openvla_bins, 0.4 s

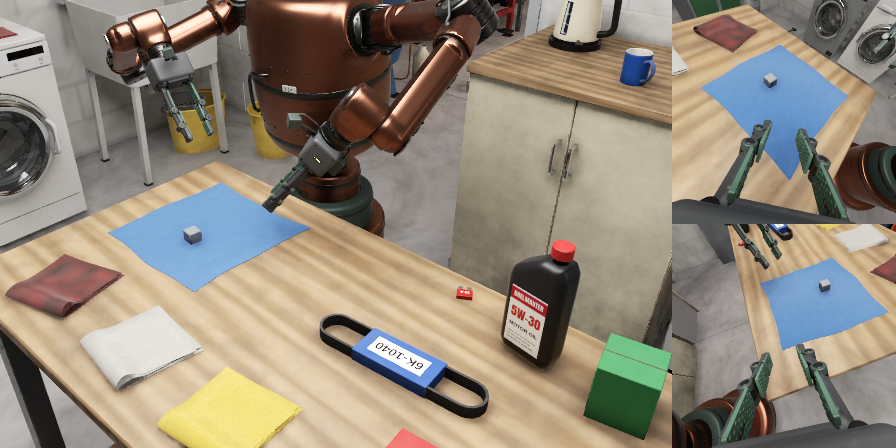R -328 -223 1553, 43 90 -2, -76 35 -55, 44. L -120 -58 1338, -63 57 53, 23 -52 82, 44. Camera 762, -1 -85 -53

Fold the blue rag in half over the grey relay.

140 160 127 130 125 128 82 166 139 132 129 177 157 81
